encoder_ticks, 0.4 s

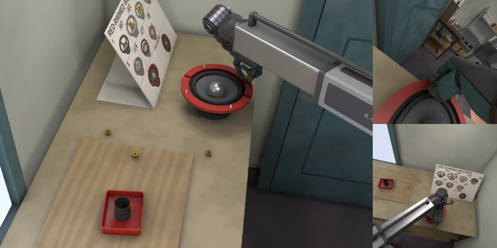R joints 28 85 264 -27 -111 133, 601 -394 115, 0 -1 -100, -96 -27 1, 10, tips 14 35 121, 24 60 122, 6 60 123, -8 29 64, -17 31 57. Torso joints 703. Base. Camera 383 818 1059, 23 -68 -70, -92 -37 7
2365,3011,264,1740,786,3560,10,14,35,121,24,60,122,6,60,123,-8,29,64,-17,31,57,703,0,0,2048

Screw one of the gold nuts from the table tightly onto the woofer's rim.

2367,3012,270,1749,772,3574,12,14,34,121,23,61,123,6,62,122,-8,29,63,-17,31,57,703,0,0,2048
